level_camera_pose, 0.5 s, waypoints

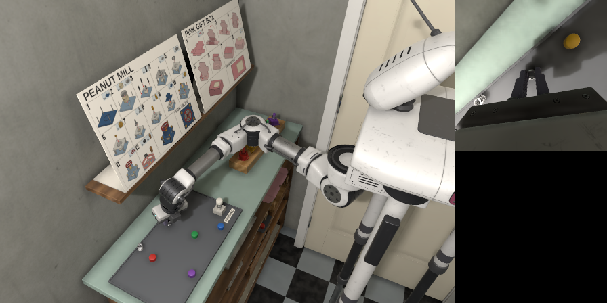R -204 986 796, -19 95 25, 81 0 59, 17. Base. Camera 1015, 1 64 77, 100 -1 0
R449746449481595525581500559017 B500500500

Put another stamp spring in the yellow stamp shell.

R478729485481595525581500559000
